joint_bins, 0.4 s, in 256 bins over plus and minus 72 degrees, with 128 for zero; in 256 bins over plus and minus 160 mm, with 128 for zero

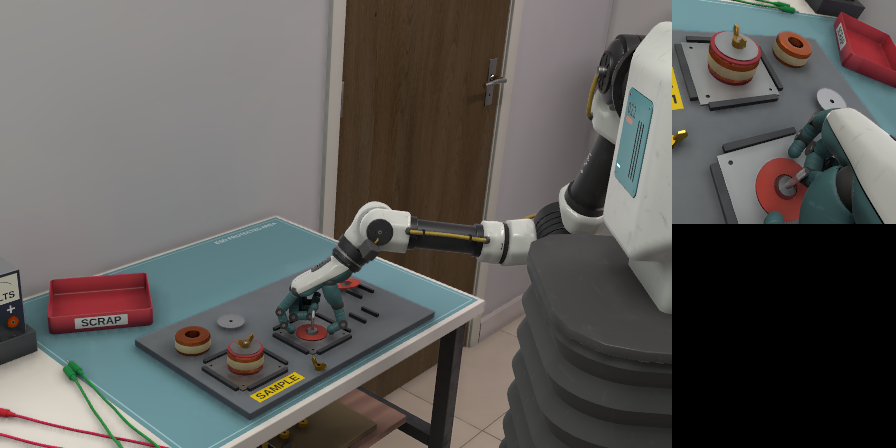R joints 0 26 95 40 -57 -2, 445 -323 20, -1 22 -98, 100 9 1, 35, tips 14 12 110, 15 81 113, 6 43 73, -10 41 65, -21 39 59. Torso joints 435. Base. Camera 370 887 719, 3 -93 -38, -100 -6 5

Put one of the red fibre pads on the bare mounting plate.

127 130 132 128 126 131 119 127 125 133 128 132 133 128 128 128 128 128 128 128 128 129 128 128 128 128
